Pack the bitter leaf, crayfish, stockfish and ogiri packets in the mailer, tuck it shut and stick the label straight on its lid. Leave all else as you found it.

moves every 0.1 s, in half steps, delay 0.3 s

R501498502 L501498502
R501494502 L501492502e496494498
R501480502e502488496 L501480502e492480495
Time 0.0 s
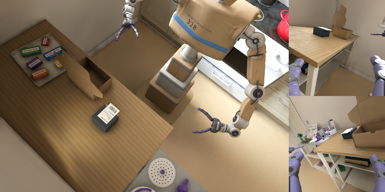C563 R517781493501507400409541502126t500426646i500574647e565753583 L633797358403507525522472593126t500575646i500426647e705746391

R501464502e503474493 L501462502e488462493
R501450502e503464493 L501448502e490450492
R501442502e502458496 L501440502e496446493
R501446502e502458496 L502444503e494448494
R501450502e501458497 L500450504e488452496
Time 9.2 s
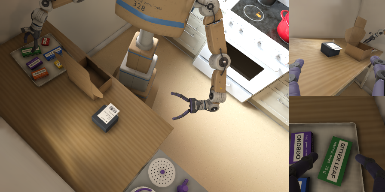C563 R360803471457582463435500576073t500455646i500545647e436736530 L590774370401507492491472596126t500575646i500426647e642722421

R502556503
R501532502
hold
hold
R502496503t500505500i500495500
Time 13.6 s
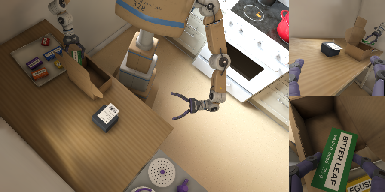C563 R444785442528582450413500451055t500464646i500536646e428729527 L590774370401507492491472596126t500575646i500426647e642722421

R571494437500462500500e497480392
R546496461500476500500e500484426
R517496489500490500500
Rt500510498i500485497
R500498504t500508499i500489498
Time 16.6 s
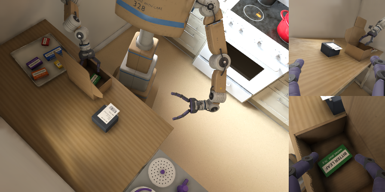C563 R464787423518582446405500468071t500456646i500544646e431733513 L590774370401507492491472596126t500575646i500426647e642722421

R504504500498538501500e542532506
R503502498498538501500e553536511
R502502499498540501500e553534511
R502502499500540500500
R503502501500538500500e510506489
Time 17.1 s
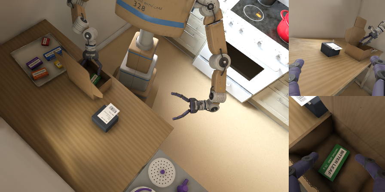C563 R465788422499582443400500502071t500456646i500544646e441741515 L590774370401507492491472596126t500575646i500426647e642722421

R503500498498538501500e489492472
R502502499498538501500
R498502501498534501500
R496500500498522501500
R498498501500508500500
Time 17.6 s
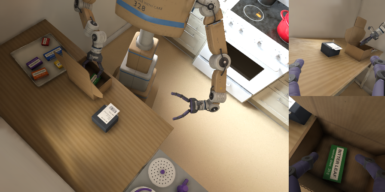C563 R465789421480582447406500535071t500456646i500544646e443742511 L590774370401507492491472596126t500575646i500426647e642722421

hold
R500498504
R501510502503500498500
R500542500515500493500e575544523
R501576502525498486500e609558525
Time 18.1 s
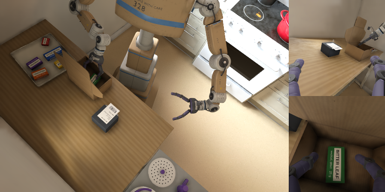C563 R465790421473582450412500547071t500456646i500544646e441740506 L590774370401507492491472596126t500575646i500426647e643722421

R500592507526498485500e599544510
R500586507520500490500e563522490
R500572504508500495500e526506485
R498556504503500498500
R498530504
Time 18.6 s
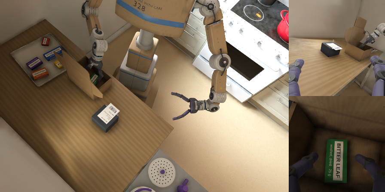C563 R465805422481591463411500546071t500456646i500544646e460749509 L590774370401507492491472596126t500575646i500426647e643722421

R499506503
hold
Rt500505500i500495500
hold
Rt500505500i500495500
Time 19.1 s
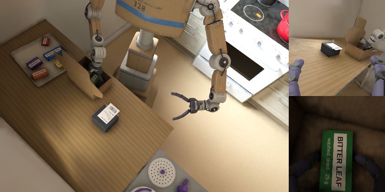C563 R465815422482592466411500546071t500456646i500544646e461749508 L590774370401507492491472596126t500575646i500426647e642722421

Rt500505500i500495500
Rt500505500i500495500
Rt500505500i500495500
Rt500505500i500495500
Rt500502500
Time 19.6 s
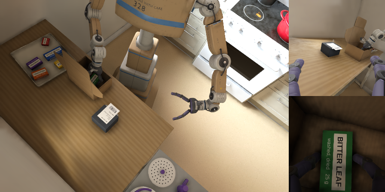C563 R465815422482592466411500546058t500462646i500538646e461749508 L590774370401507492491472596126t500575646i500426647e642722421

Rt500505499i500491499
Rt500509498i500486497
hold
Rt500510498i500485497
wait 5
R498500501
hold
hold
R497478502498498501500
R496460500498492501500
R494464502500480500500
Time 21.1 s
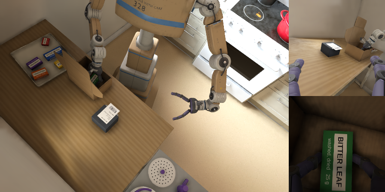C563 R465815422482592466411500546052t500466646i500534646e461749508 L590774370401507492491472596126t500575646i500426647e642722421

R491484501500466500500
R491494501500460500500
R491498501500460500500e509502499
R493498500500458500500e506500491
R491498501499460498500
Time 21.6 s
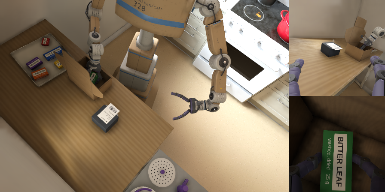C563 R464809421490592462403500524052t500466646i500534646e463750511 L590774370401507492491472596126t500575646i500426647e642722421

R494498502499458498500
R497498502500460500500
R497496502500460500500
R497498502502460499500
R497498502502458499500e471488466
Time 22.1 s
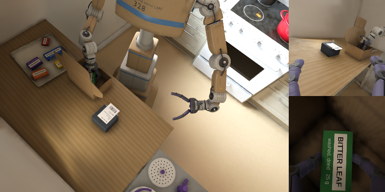C563 R463809421504592461401500488052t500466646i500534646e464750508 L590774370401507492491472596126t500575646i500426647e642722421

R498498501500460500500
R499500503500460500500
R499502503500460500500
R499506503502458499500
R499510503502462499500
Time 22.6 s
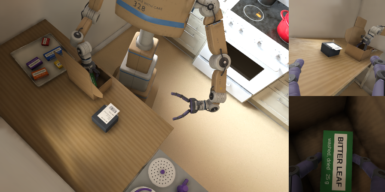C563 R463810421518592465412499453052t500466646i500534646e458748502 L590774370401507492491472596126t500575646i500426647e643722421

R498516501500474500500
R499522503500488500500t500507499i500489499
R499516503t500502500i500496500
Rt500499500i500501500
Rt500497500i500503500
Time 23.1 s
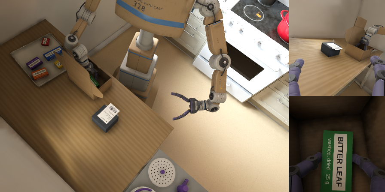C563 R463814421526592471425500434052t500466646i500535646e453744496 L590774370401507492491472596126t500575646i500426647e643722421

R499498503t500495500i500505500
Rt500492500i500507500
Rt500494500i500505500
Rt500497500
hold
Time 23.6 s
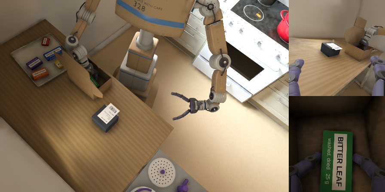C563 R463815421526592471425500434066t500458646i500541647e453744496 L590774370401507492491472596126t500575646i500426647e643722421

hold
R499452503494500494500
R497406502486500490500e475490509
R495380503481500486500e454480513
R492386510482500483500t500499500i500502500e435470521
R476402525485506484500e425466546
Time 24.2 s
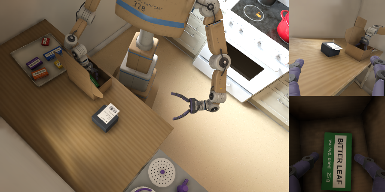C563 R463806421528590466425499434069t500457646i500542647e451744498 L590774370401507492491472596126t500575646i500426647e642722421

R456428545487514487500e422462574
R437458565492524491500e428458602
R422482579494530494500e437452617
R416494583495532496500e458454620
R416498580496532498500
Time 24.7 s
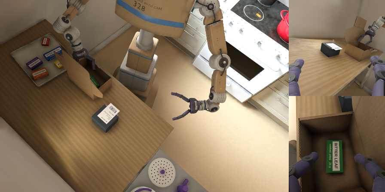C563 R455785428533582453419499442071t500456646i500544647e434736513 L590774370401507493491472596126t500575646i500426647e642722421

R416498580496534498500
R418498579497534499500
R417498582497534499500
R416498580497534499500
R418500579497534499500
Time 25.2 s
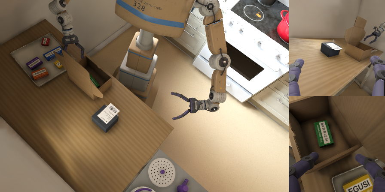C563 R434785448519580443405500468072t500456646i500544647e430726541 L590774370401507492491472596126t500575646i500426647e642722420

R415500574497534499500
R412500552498536501500
R410500523497538502500e514514500
R417498478497538502500e500528467
R421498441498538501500
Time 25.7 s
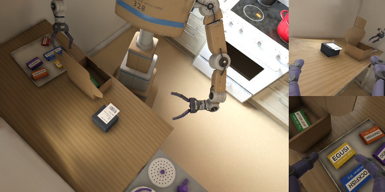C563 R411785466502578437400500497072t500456646i500544647e436722557 L590774371401507492491472596126t500575646i500426647e642722420

R428498418498536501500
R432496410497534502500
R434498409497534502500
R440502410497536502500
R455524415497538502500
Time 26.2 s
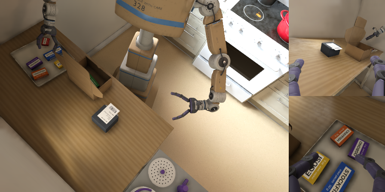C563 R390785452481576438404500529072t500456646i500544647e433728542 L590774370401507492491472596126t500575646i500426647e642722420

R474548424498540504500
R504576443498538504500
R525586462498534504500e549542447
R527562483499522503500
R514522496
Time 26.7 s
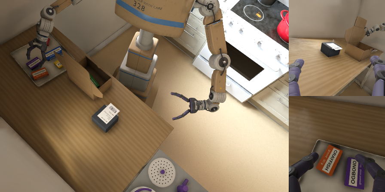C563 R379794433462575446419500558072t500456646i500544647e436737521 L590774370401507492491472596126t500575646i500426647e642722421

hold
hold
hold
hold
R503498501
